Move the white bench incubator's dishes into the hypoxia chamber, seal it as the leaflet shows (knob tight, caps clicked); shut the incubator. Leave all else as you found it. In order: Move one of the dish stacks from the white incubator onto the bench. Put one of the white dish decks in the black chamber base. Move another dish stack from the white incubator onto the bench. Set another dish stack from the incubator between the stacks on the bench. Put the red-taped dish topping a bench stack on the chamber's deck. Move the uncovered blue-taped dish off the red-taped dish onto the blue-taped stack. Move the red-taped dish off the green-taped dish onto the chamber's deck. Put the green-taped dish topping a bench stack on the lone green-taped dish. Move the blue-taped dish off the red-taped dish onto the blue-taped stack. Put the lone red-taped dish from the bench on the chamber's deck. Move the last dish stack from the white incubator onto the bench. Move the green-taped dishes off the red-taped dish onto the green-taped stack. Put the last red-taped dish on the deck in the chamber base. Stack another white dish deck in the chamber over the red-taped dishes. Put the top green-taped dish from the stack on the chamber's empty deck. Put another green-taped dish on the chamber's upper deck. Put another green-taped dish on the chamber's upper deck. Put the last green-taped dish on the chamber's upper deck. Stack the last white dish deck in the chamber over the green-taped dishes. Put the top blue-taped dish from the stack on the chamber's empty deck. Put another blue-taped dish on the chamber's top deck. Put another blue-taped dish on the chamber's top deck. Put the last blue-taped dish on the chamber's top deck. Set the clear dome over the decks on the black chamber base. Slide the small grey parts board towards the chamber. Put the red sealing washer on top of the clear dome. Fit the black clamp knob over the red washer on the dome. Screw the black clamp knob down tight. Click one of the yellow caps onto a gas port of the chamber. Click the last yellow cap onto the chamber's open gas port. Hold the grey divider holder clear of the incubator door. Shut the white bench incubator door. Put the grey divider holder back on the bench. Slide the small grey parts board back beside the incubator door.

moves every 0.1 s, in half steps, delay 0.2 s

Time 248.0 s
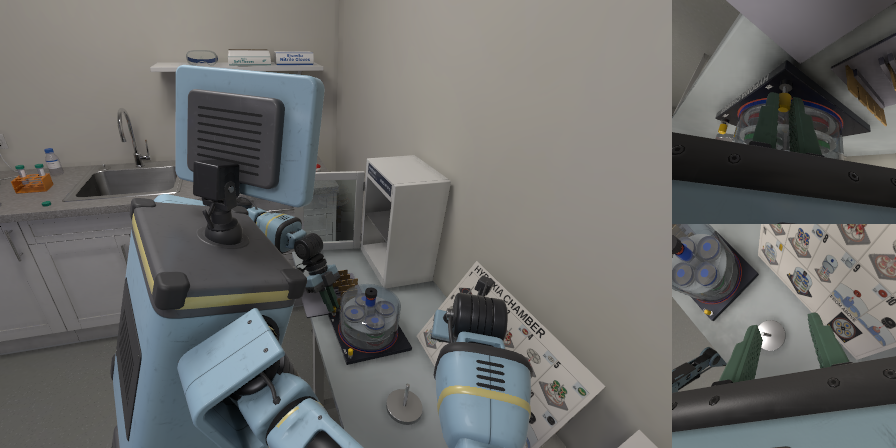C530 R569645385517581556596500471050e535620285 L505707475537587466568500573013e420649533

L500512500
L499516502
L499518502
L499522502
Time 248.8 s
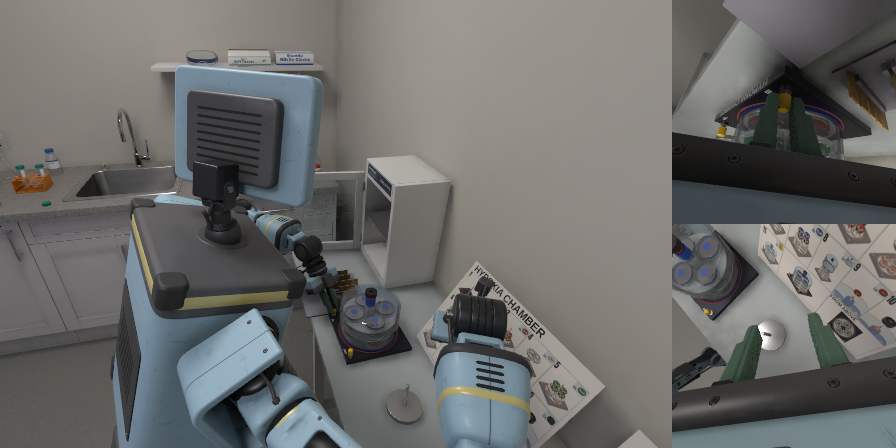C530 R569645385516581556596500471050e535620285 L505708475537587466568500573013e420649533

hold
L499500502500500500500
L499500502500500500514
hold
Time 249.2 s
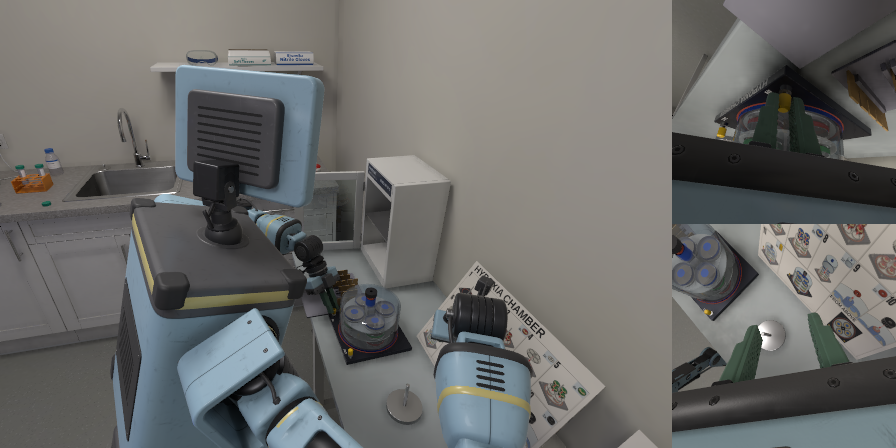C530 R569645385517581556596500471050e535620285 L505708475537586466568500573013e420649533

hold
hold
L496490505500498500495
L488474512498498499500
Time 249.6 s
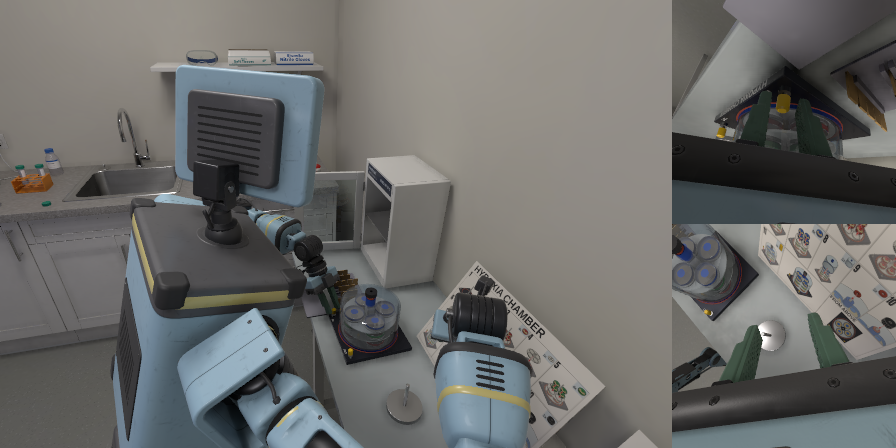C530 R569645385517581556596500471050e535620285 L505708475537586466568500573026e419649533

L485452526496496498500
L485434542495496496500
L485422555495494496497
L487416560494494495500
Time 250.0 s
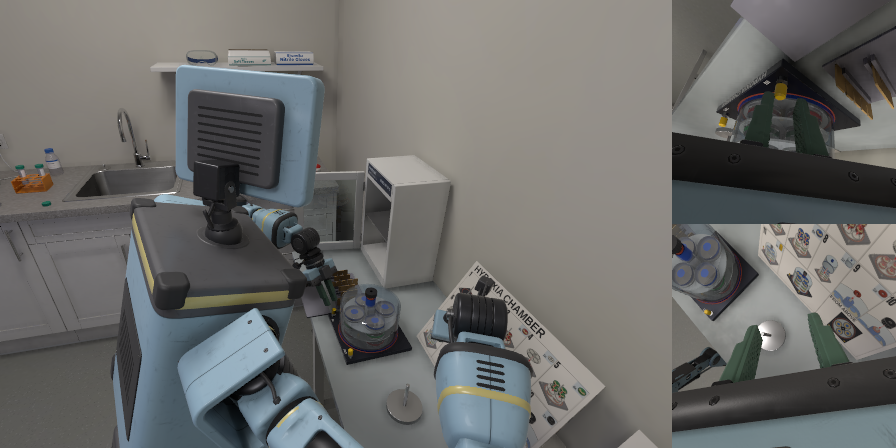C530 R569645385517581556596500471050e535620285 L502696482540585465566500576019e413644534

L487414560494494493496
L487414560494494493500
L487414560495494496497
L487414560495494496500e459464498
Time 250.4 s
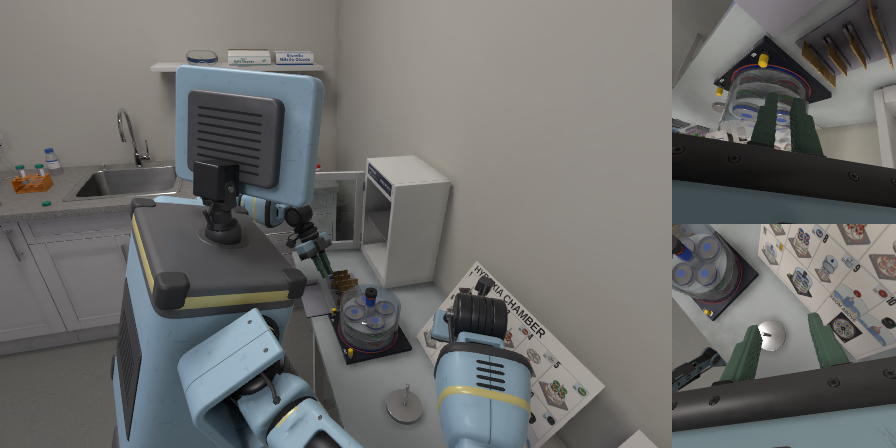C530 R569645385517581556596500471050e535620285 L499680494545582464562500578015e401636535

L487414560496494494497
L487414560494494493500
L487416560494494493500
L487414560496494494500
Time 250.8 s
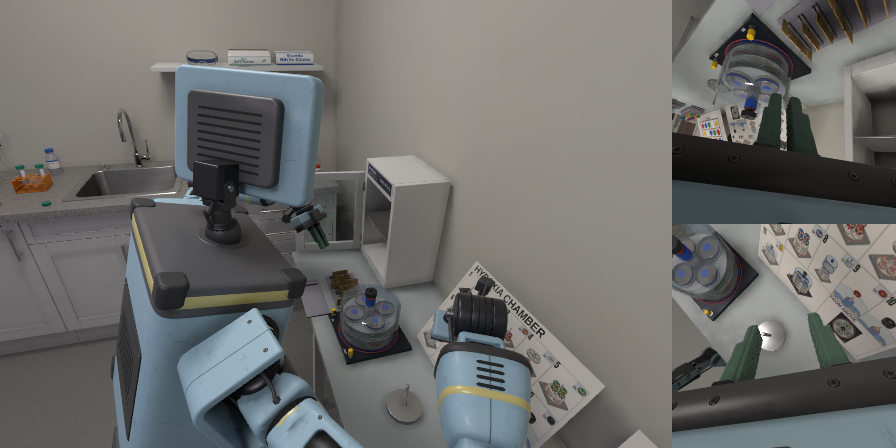C530 R569645385516581556596500471050e535620285 L496659509551578463558500582008e394629534

L488416558496494494492
L488422554496494494500
L489436546497496496500
L493452534497496496500
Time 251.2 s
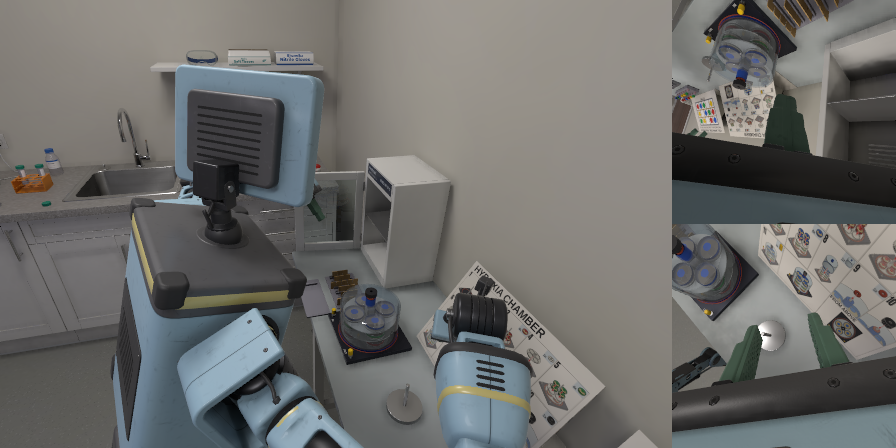C530 R569645385517581556596500471050e535620285 L494643519556575464555500584000e391626534

L497472521
L498490508
hold
hold
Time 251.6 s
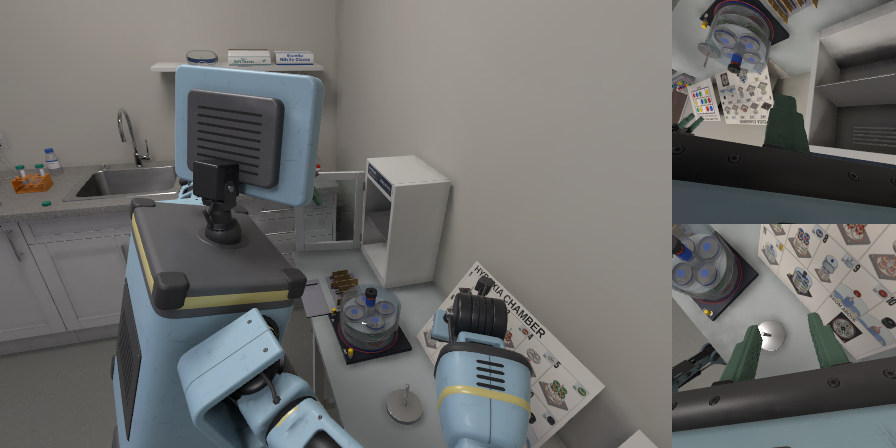C530 R569645385517581556596500471050e535620285 L493636525557573464553500585000e391625534

hold
B500502504
B502508514
L499500502 B504516528
B506523541
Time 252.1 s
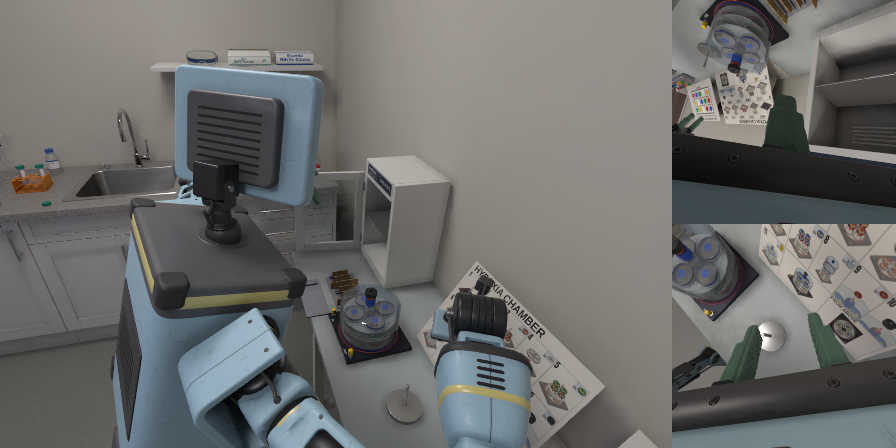C530 R569645388516581556596500473050e536620288 L490636526558574465552500586000e388625534

B506528549
B506531554
B506531554
B506528549
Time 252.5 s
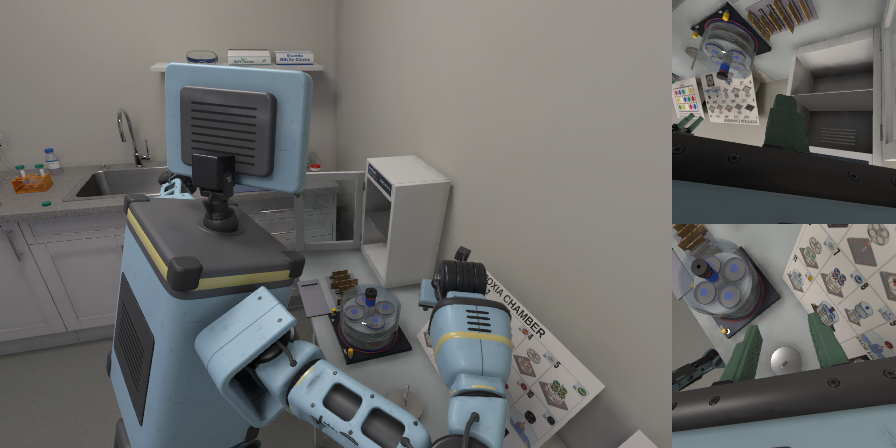C530 R563645422506581558599500489050e546620314 L463636546563573474537500593000e365625537

B505522539
B504514526
B502506511
hold
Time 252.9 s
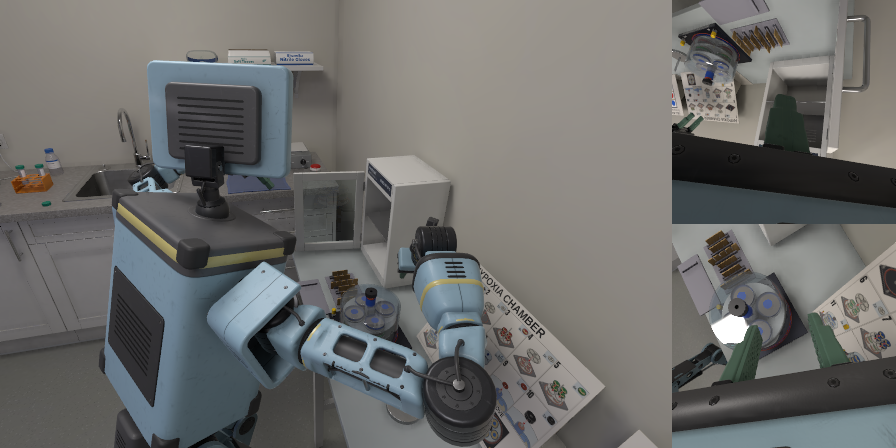C530 R556645444501582558600500499050e551620337 L444637557565573481527501596000e345625537

hold
hold
hold
hold
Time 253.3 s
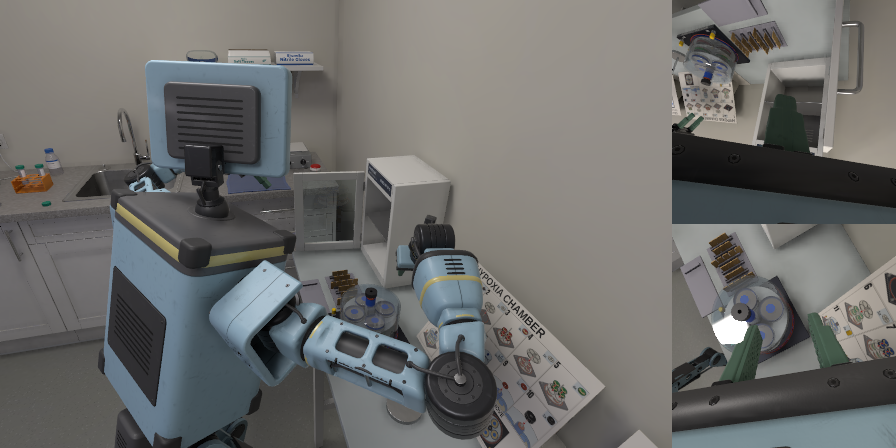C530 R557645443501581558600500499050e551620337 L445636556565573481528500596000e344625537

hold
hold
R491512514496498500503
R481524531491496500508
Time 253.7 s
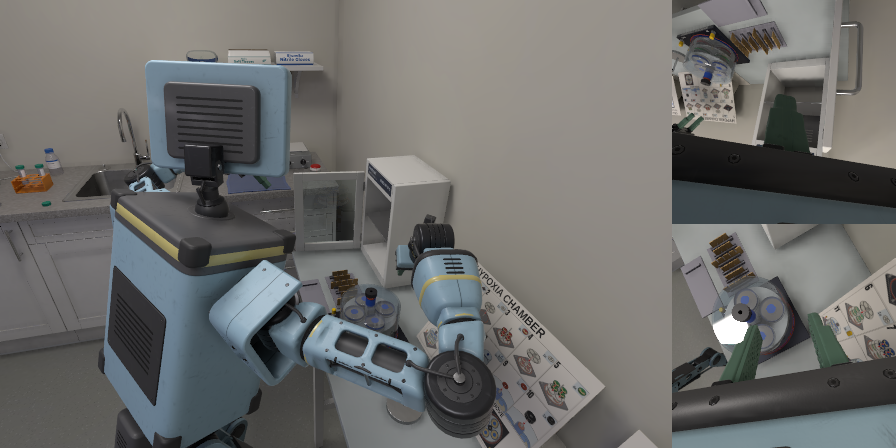C530 R557645443501581558600500499050e551620337 L445636556565573481528500596000e344625537

R470540550487494500500
R463550560485492499505
R460556567483492499500
R458556571481492498505
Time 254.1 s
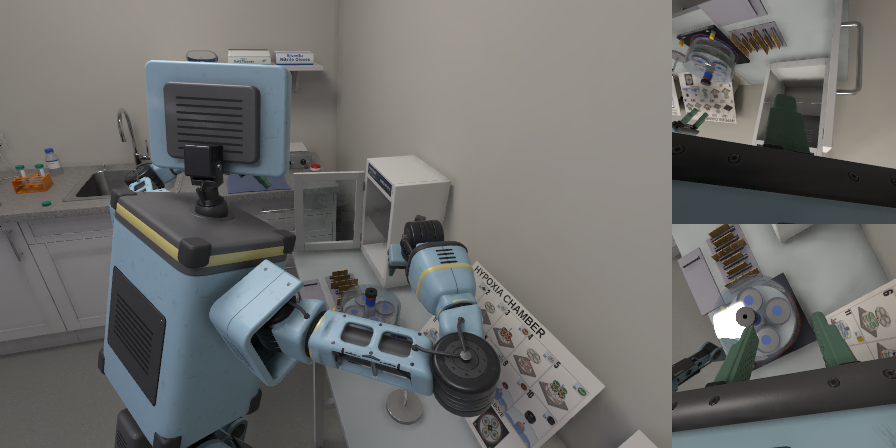C530 R550654454498587549600500504063e557618349 L445636556565573481528500596000e344625537

R455556572481492498500e524486613
R458556571481492498505e516486611
R459556569481492498500
R456558570481490498505
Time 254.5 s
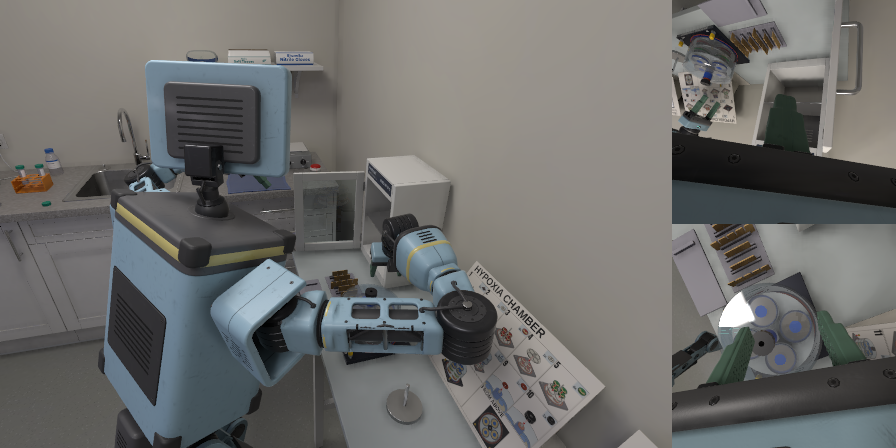C530 R542665468497593538600500509073e562615373 L445636556565573481528500596000e344625537

R456556570481490498500
R458556571481492498505
R458556571484492497500
R456556570484492497505e465512612
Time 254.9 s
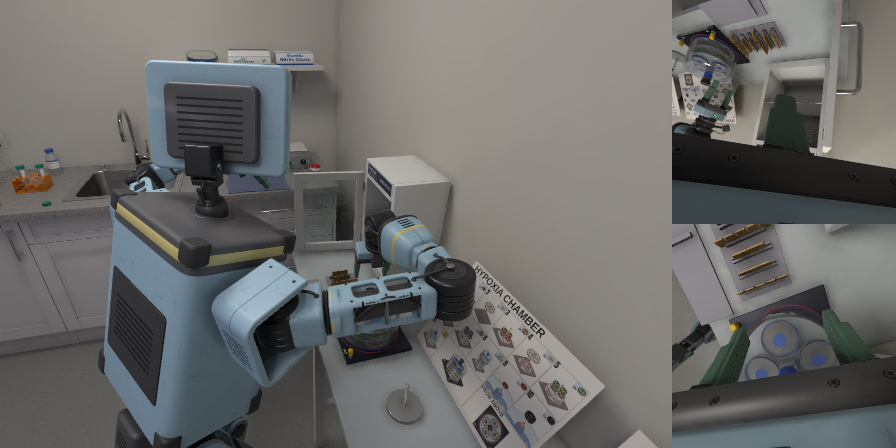C530 R532679486496598521599501517083e561617399 L445636556565573481528500596000e344625537

R459556569482492496500
R459554569483492494506
R460554567485492495500
R463546560486492496500
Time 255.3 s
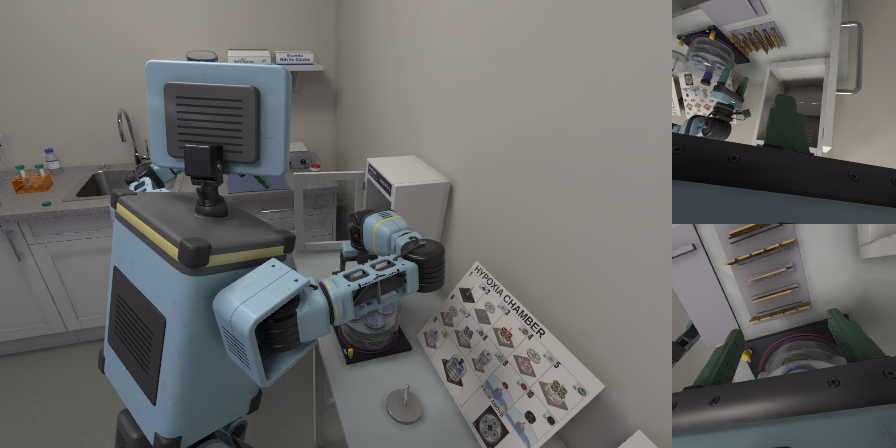C530 R522691500498600508597500523094e551621423 L445636556565573481528500596000e344625537

R472536546488494497500
R481524531493496497500
R491512515
hold
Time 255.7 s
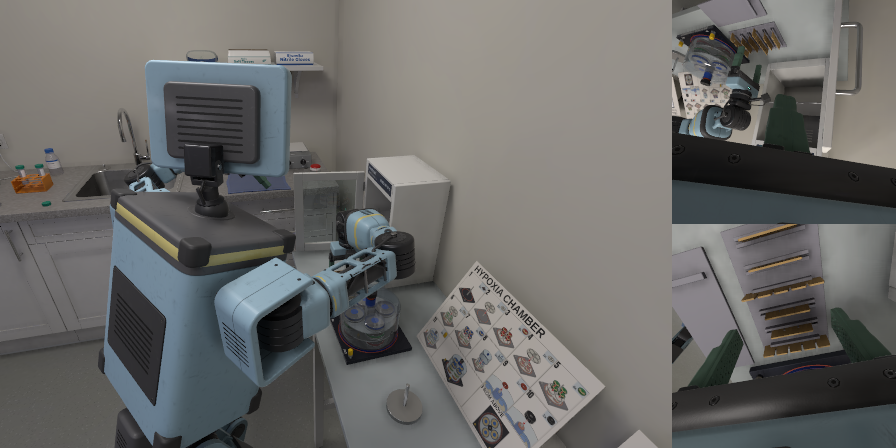C530 R517698509499600500596500527094e541626438 L445636556565573481528500596000e344625537

hold
hold
R504516495
R508530488
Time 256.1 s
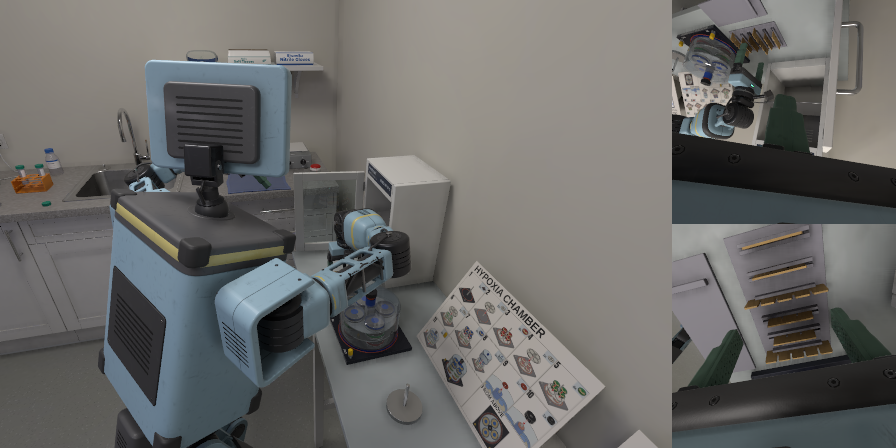C530 R517698510500600500596500527094e540627438 L445636556565573481528500596000e344625537

R509538485
R510538487
R506540492
R501540498
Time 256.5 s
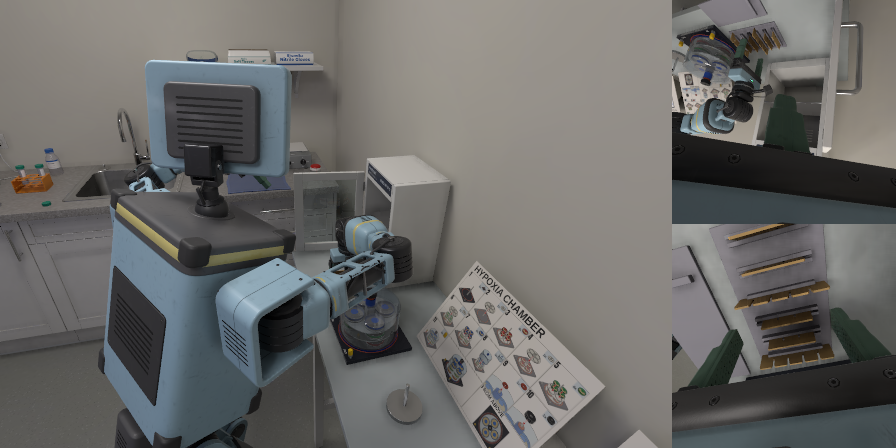C530 R519706507500600500596500527094e542630436 L445636556565573481528500596000e344625537

R500534500
R500528500
R500516500
R500506500
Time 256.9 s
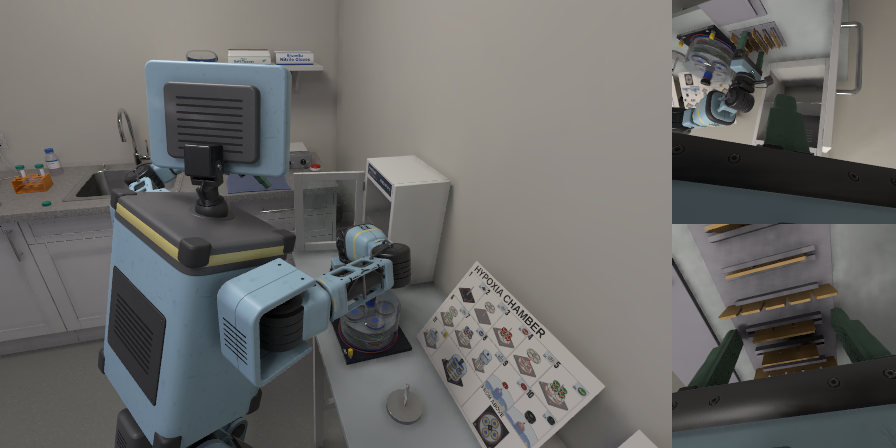C530 R519713506500600500596500527094e541635437 L445636556565573481528500596000e344625537

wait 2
R500502500
R500506500
R500508500
R500510500
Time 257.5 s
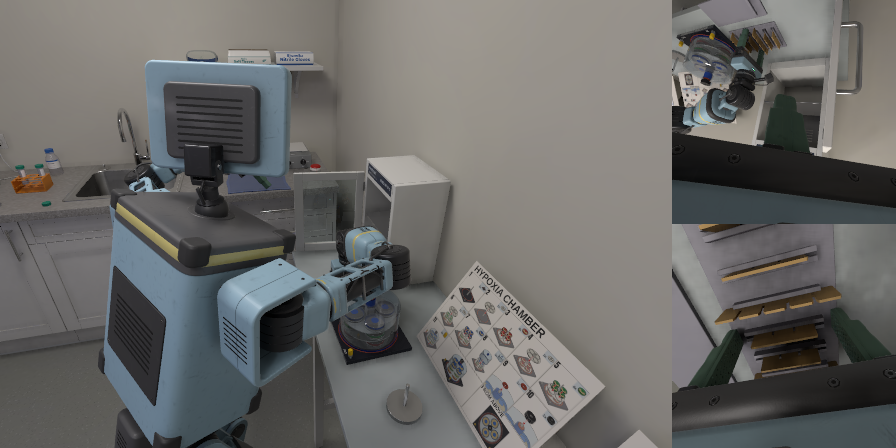C530 R519714506500600500596500527094e541635437 L445636556565573481528500596000e344625537

R500500500
hold
hold
hold
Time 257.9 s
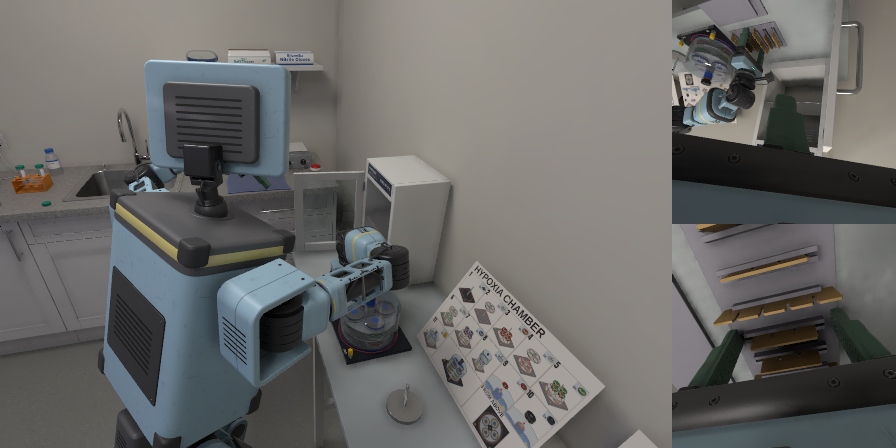C530 R519714506500600500596500527093e541635437 L445637556565573481528501596000e344625537

hold
hold
R500498500
R500498500500502500476
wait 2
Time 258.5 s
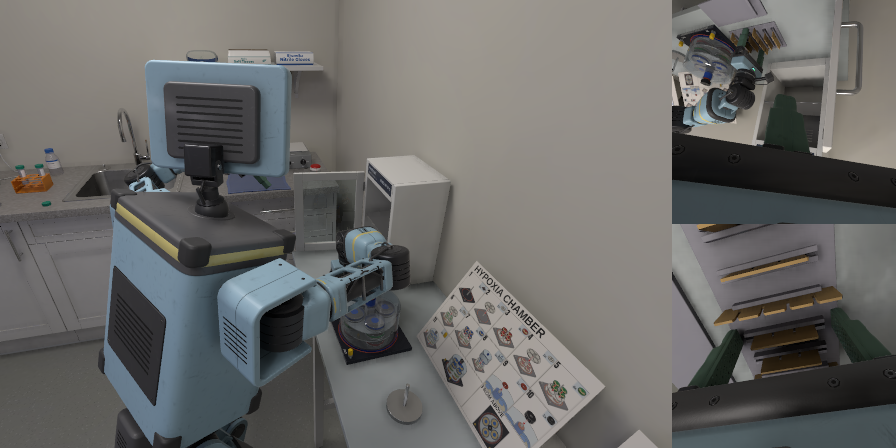C530 R519714506500600500597500526094e541635437 L445636556565573481528500596000e344625537

hold
hold
hold
hold
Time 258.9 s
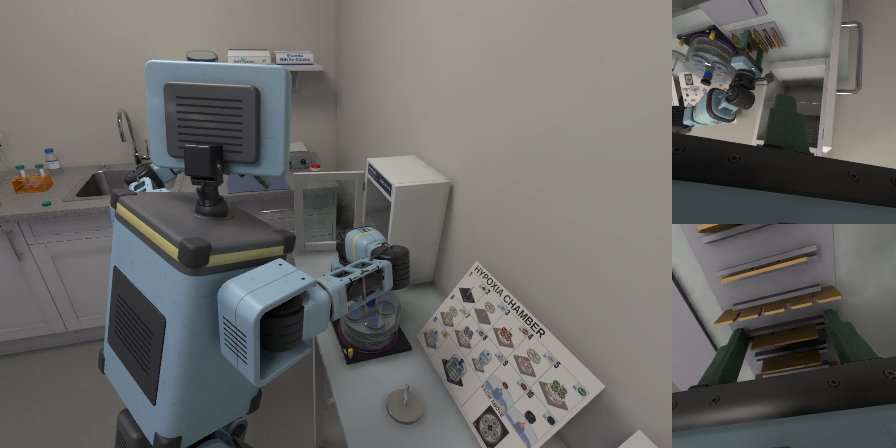C530 R519714506500600500597500526080e541635437 L445636556565573481528500596000e344625537

hold
R500490500
R500478500
R500472500
R500472500
R499476502
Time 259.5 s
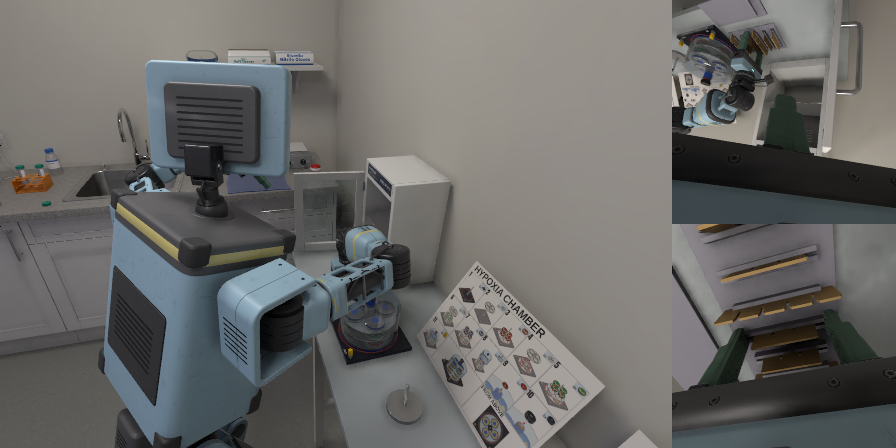C530 R519711506500600500597500526080e541633436 L445636556565573481528500596000e344625537

R500480500
R500488500
hold
hold
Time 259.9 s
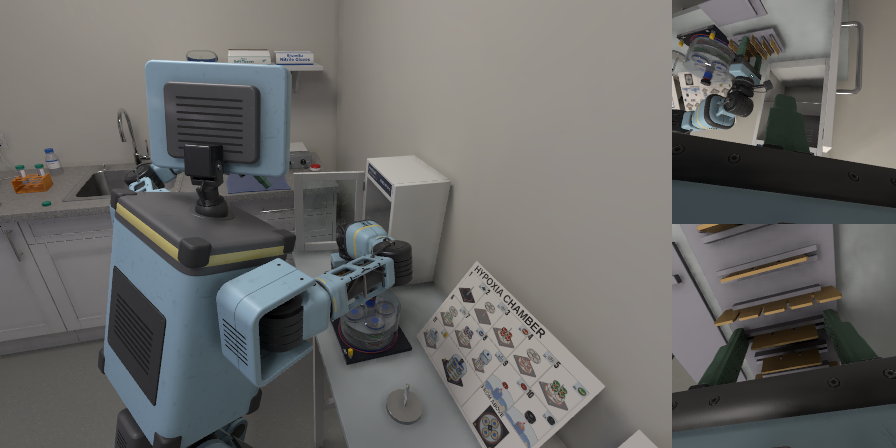C530 R519706507500600500597500526080e542631436 L445636556565573481528500596000e344625537

R486498493 L509502519500498500500
R471498486 L517504543501496498500
R458500480 L528508568499496497500
R448500478499500502500 L535510585500494496500
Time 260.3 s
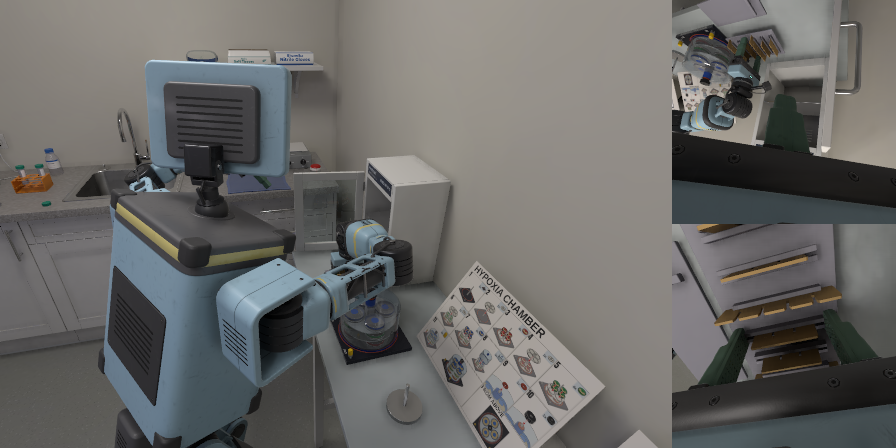C530 R517706506500600500597500526080e542631436 L446637559566573482527500596000e347625539

R441498475 L542512590500494496500
R438496471 L550510587500494496500
R437498470 L562508565501494498500e575496524
R437498470 L573504538501496498500
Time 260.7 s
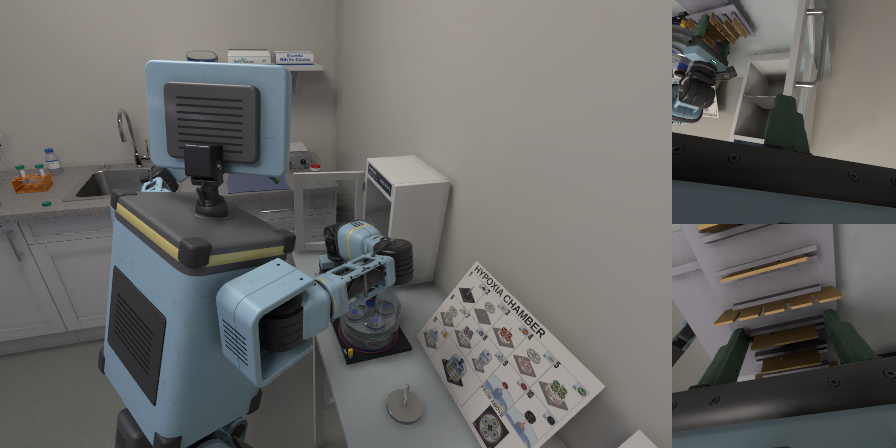C530 R504706500500600500597500526080e542630436 L455639579569571484523501597000e361627544

R438498471 L564500515
R439496474 L546498502
R444498474498500499500e483492517 L523500498
R449498476
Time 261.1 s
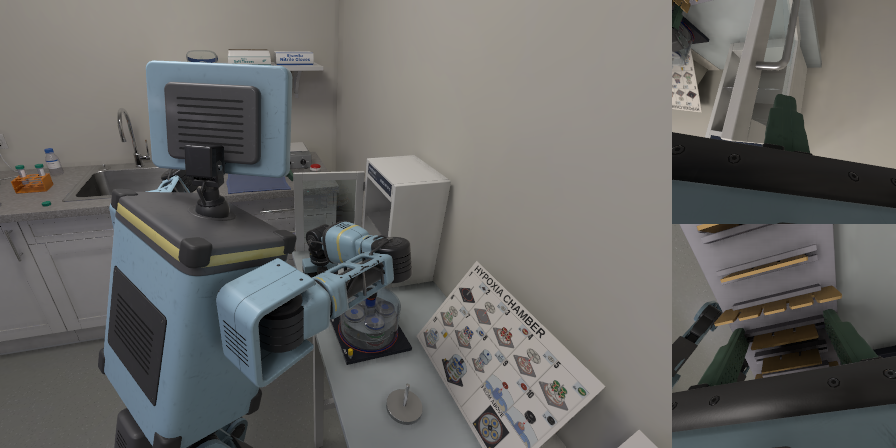C530 R492706495500600501597500526080e540630439 L467640584569571484521500598000e373627547

R463496485 L500500500
R475498488
R487498494
R496500498
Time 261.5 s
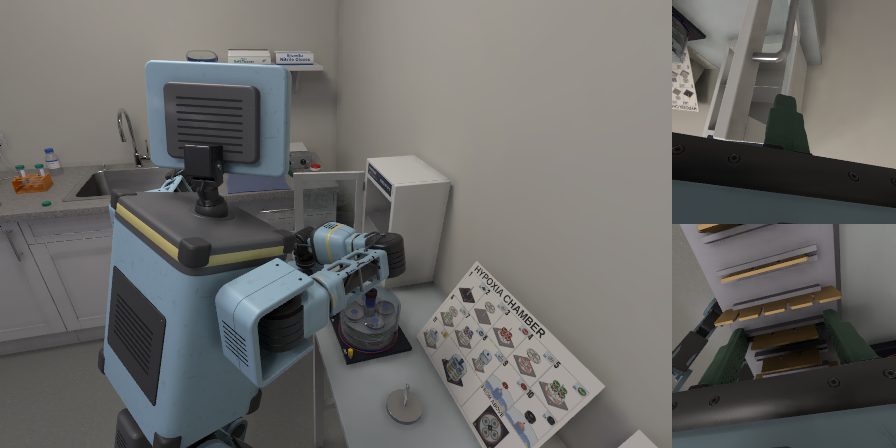C530 R482705490500600500597500526080e537629441 L469640584569571485521500598000e374626547

hold
hold
L501500485
L503500466
L504500449
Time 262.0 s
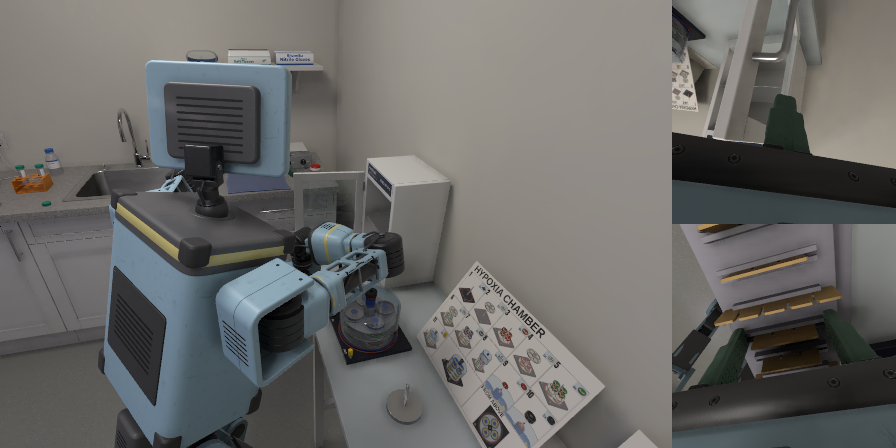C530 R481706490500600500597500526080e537629441 L469640583569571485521500598000e373627547

L506500435
L510502423
L517502413
L521500413499500502500
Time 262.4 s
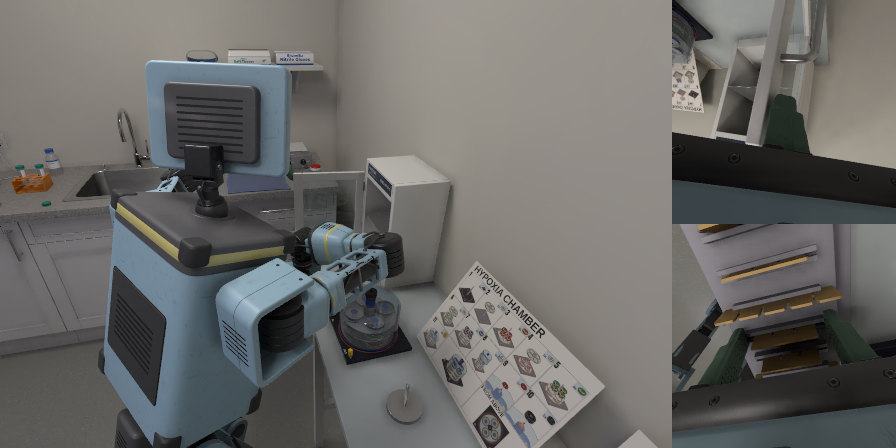C530 R481705490500600500597500526080e537629441 L470640572569570486521500598000e368628546

L526500413e500492500
L534500414e512490503
L539500417
L546500422
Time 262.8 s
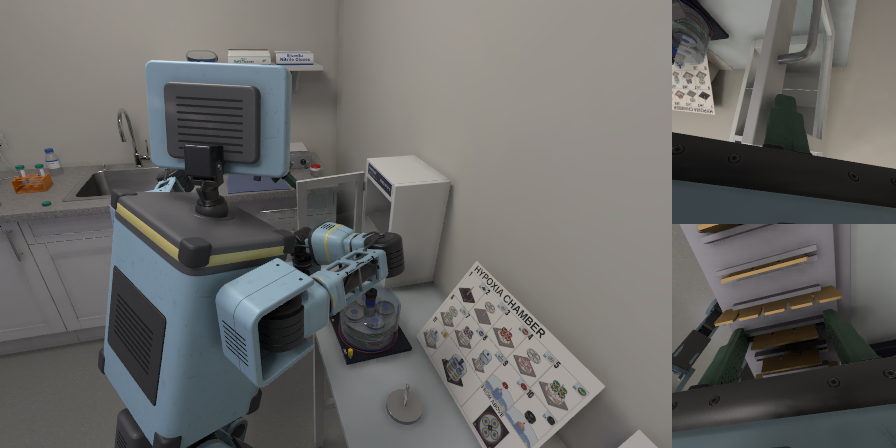C530 R482705490500600500597500526080e537629441 L476640551569571486520499598000e367627546

L552498427
L557500430
L562500434
L568500439e572488503
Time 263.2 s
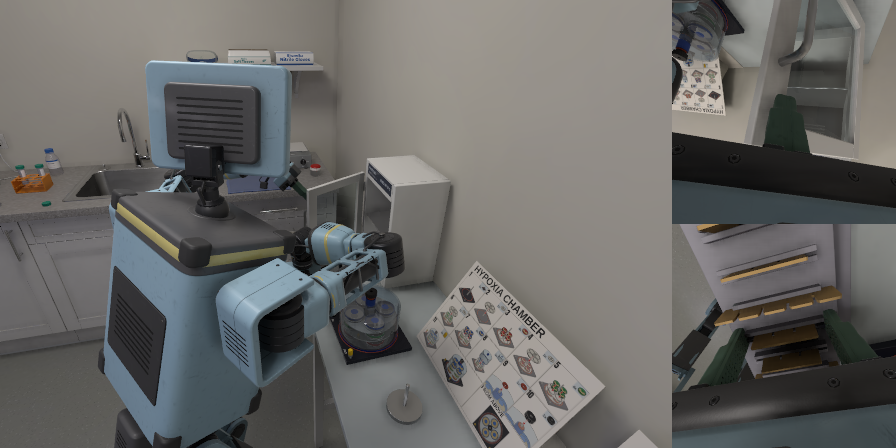C530 R482705490500600500597500526080e537629441 L488640535569571486520499598000e377626548

L574500446
L578500452
L579500458
L583500464
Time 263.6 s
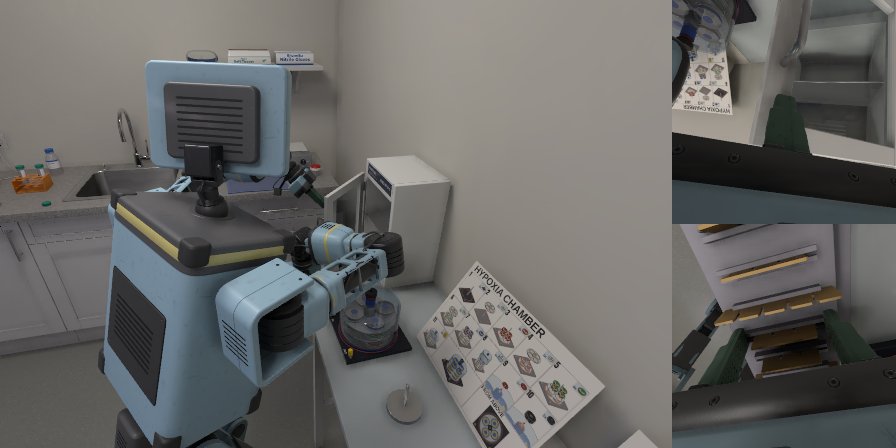C530 R481705490500600500597500526080e537629441 L501640525569571486520499598000e394624548

R500498500 L584498471
L585498478e582488477
L584498486498500499500e574488473
L572500492
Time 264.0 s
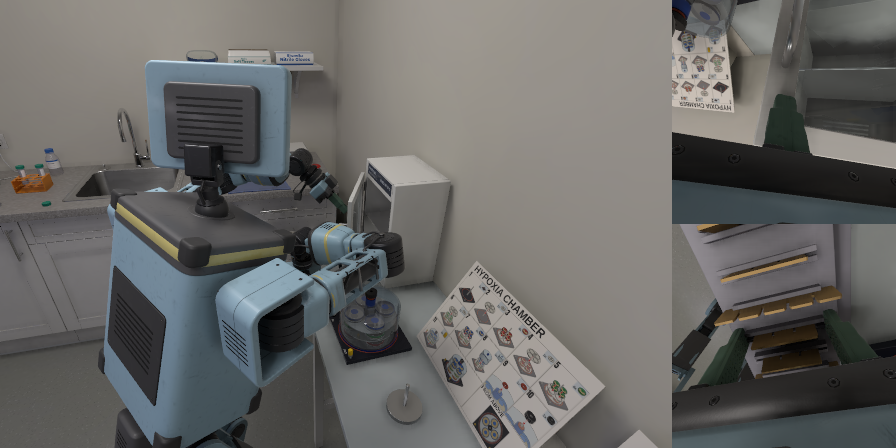C530 R481705490500600500597500526080e537629441 L519640518569571486520500598000e413622544

L560500495
L546500497
L531500499
L516498499
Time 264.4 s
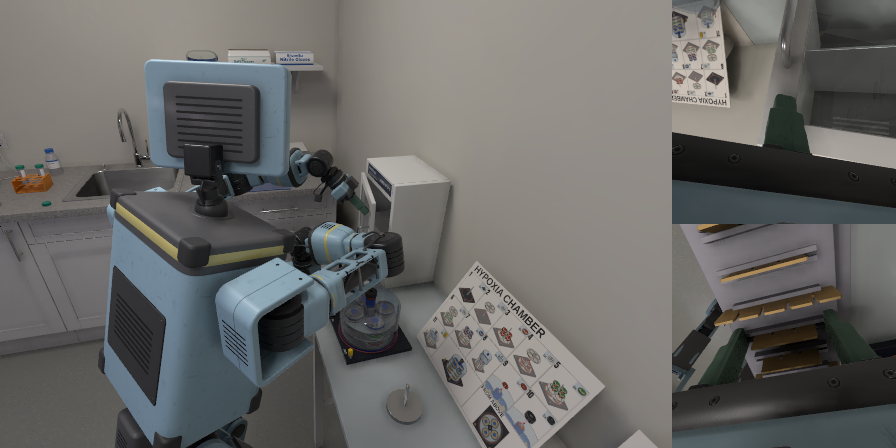C530 R481705490500600500597500526080e537629441 L534640516569571485521500598000e424622539

hold
hold
L500500500
hold
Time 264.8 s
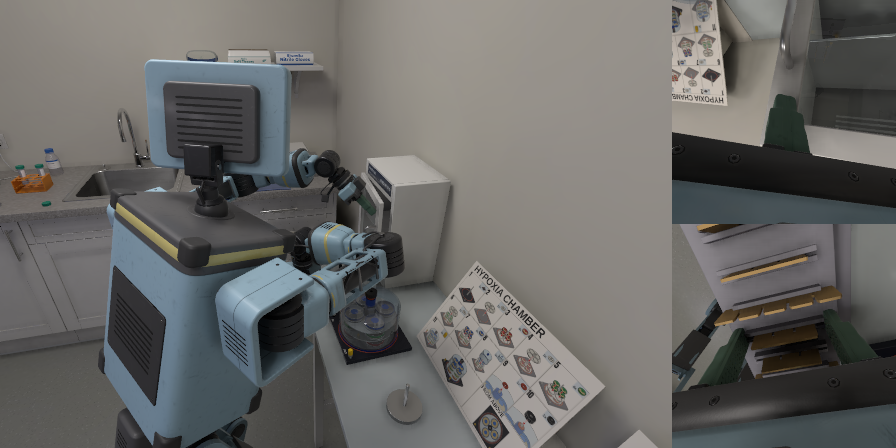C530 R481705490500600500597500526080e537629441 L537640516569571485520500598000e426621538

L504502502
L510500502
L512500503
L512500503
L512500503
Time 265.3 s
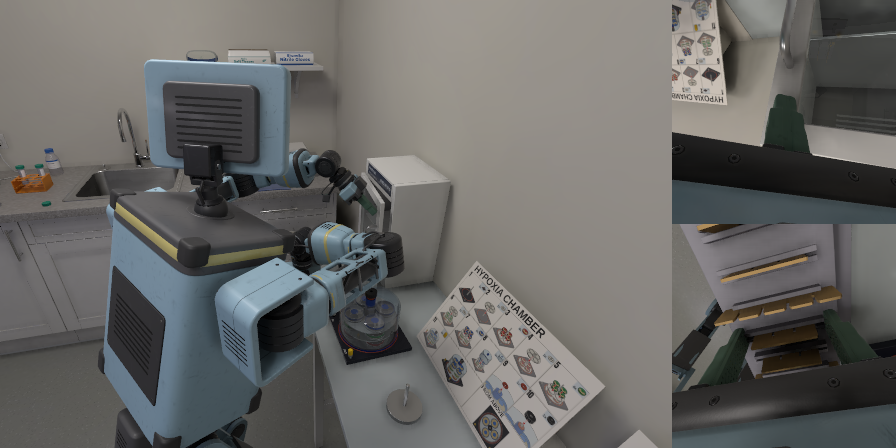C530 R481705490500600500597500526080e537629441 L538640516569571485521500598000e428621537

L512500503
L512500503
L510500502
L511500501
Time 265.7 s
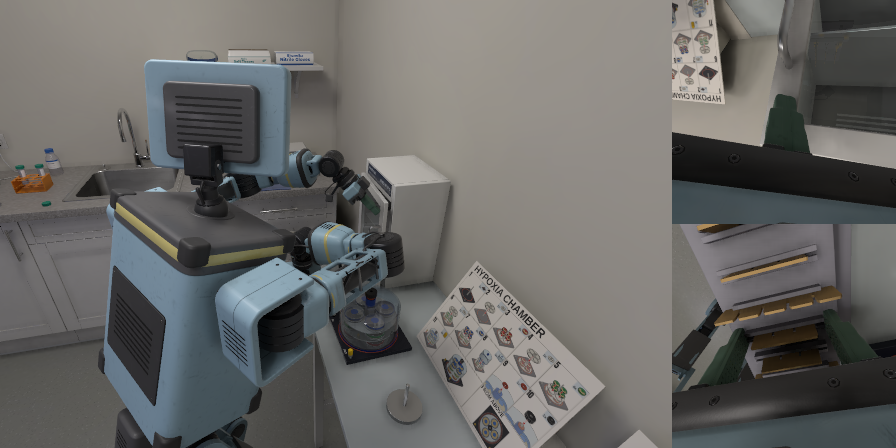C530 R481705490500600500597500526080e537629441 L541640517569571485520500598000e430621536

L511500501
L511500501
L511500501
L511498501
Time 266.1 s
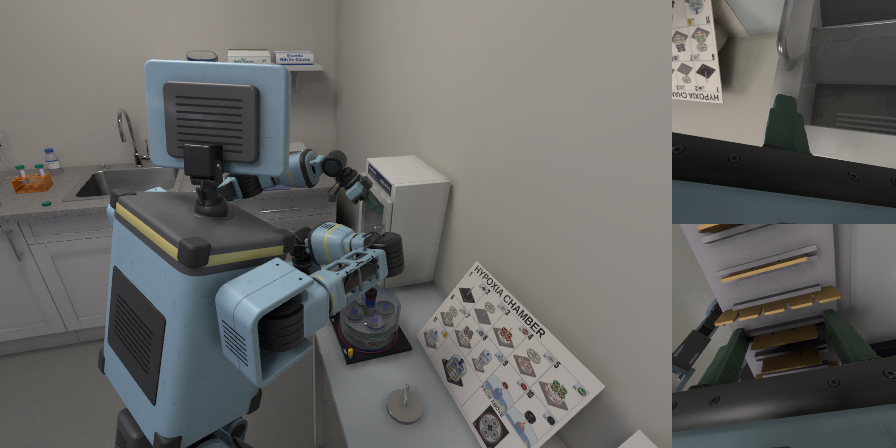C530 R481705490500600500597500526080e537629441 L543640517569571485521500598000e432621534

L513498501
L516498503
L502500501500500500500
hold
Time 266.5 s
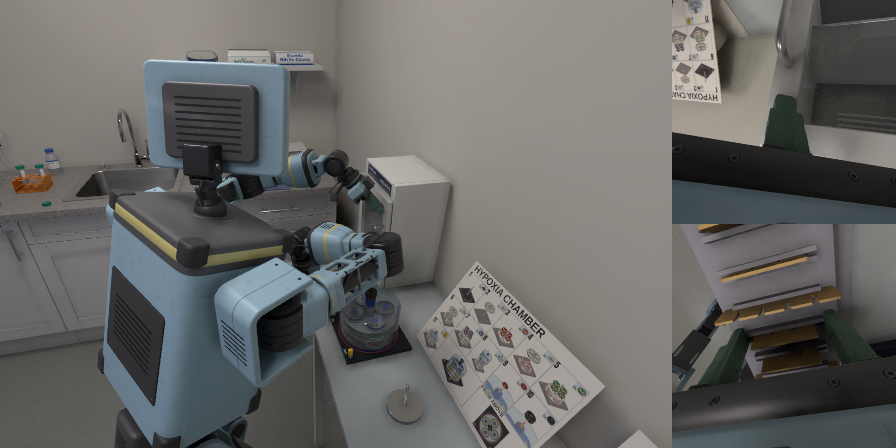C530 R481705490500600500597500526080e537629441 L544640517568571485521501598000e433621533

hold
hold
hold
hold
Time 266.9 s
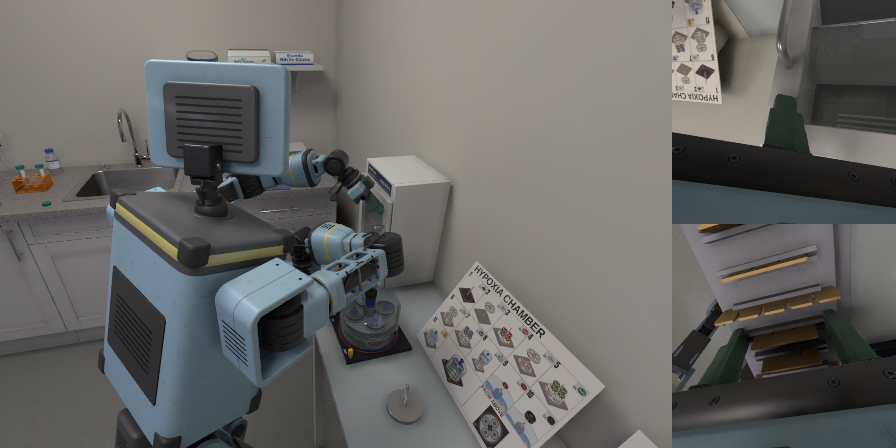C530 R481705490500600500597500526080e537629441 L543640517568571485521501598000e433621534

L483500494501490503512
L458504491502480510526
L433514502502470519500
R500498500 L418524519502462525522
R513500506 L416534538499458526500
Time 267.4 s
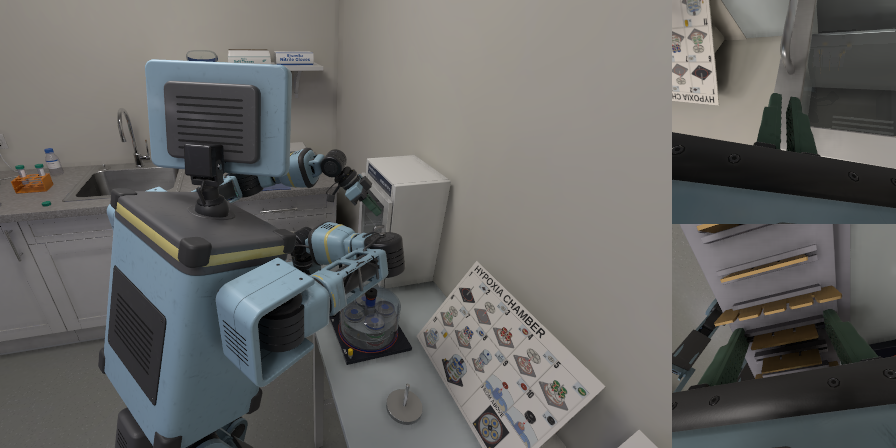C530 R482705490500600500597500526080e537629441 L538641516566575493511500599022e428618536

R529500514 L419542550496458527510e460488519
R543500520 L420546557495458529500e464490516
R551500524 L420544557494456528510e465496514
R557500525 L421546556490456526500e465502514
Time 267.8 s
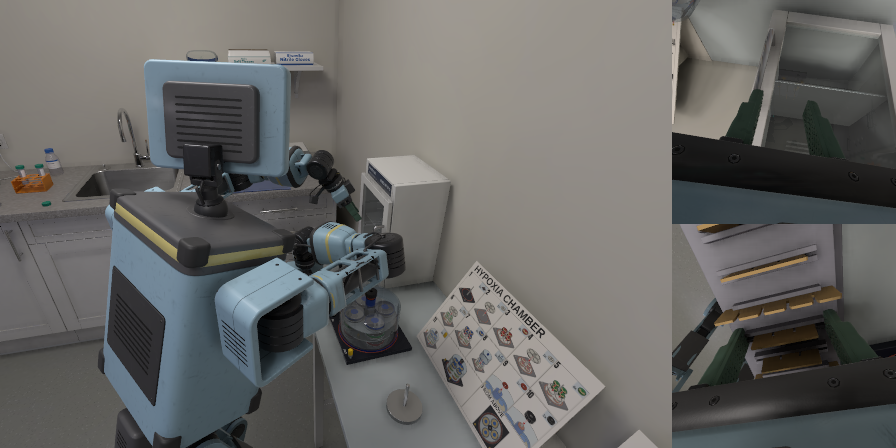C530 R486706492500600500597500526080e538629440 L520648525551586510480501598047e419616541

R561500526 L421546556488458525510
R562500529 L423544556486458524500
R562498529 L421544556484458524510
R561500526 L420544557484458521500
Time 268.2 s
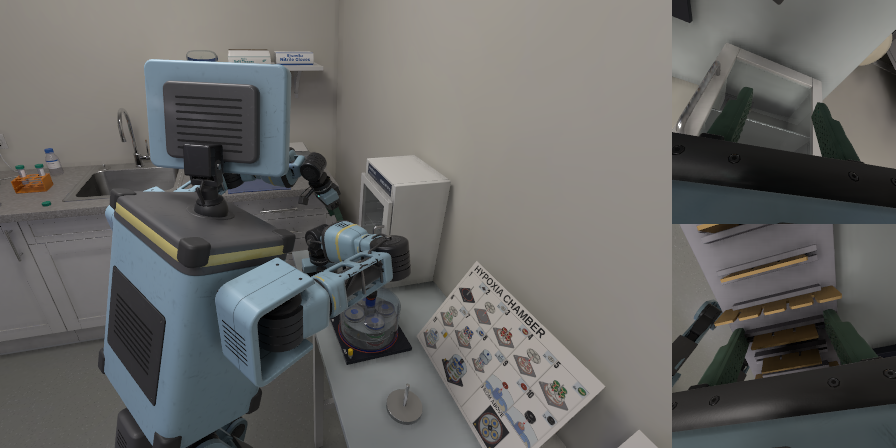C530 R498706497500600500597500526080e541629437 L502658537529594516449501586067e411617544

R561500526 L420544557482458520509
R560502528503500499500 L425542556481458517500e460512510
R556504526 L431538549482462516504
R540516519 L446528539486470511500
